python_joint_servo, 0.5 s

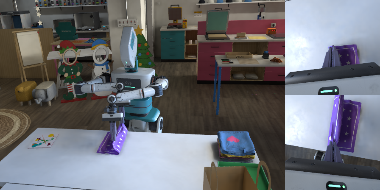R joints 94 15 -86 122 77 -91 96, 360 22 867, 30 12 -95, 20 -98 -6, 2. L joints 100 11 -100 73 81 -82 73, 603 65 866, 33 13 -94, 19 -98 -7, 3. Torso joints 254. Base. Camera 1940 757 1725, -88 -32 -35, -32 95 -4
right.servo_j([1.633, 0.262, -1.503, 2.132, 1.343, -1.580, 1.677])
right.gripper.move(0.002)
left.servo_j([1.749, 0.197, -1.750, 1.278, 1.419, -1.440, 1.274])
left.gripper.move(0.003)
torso.move(0.254)
base.move(0.000, 0.000, 0.000)

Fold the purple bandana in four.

right.servo_j([1.586, 0.417, -1.541, 2.229, 1.278, -1.574, 1.741])
right.gripper.move(0.000)
left.servo_j([1.707, 0.047, -1.790, 1.182, 1.342, -1.397, 1.357])
left.gripper.move(0.000)
torso.move(0.255)
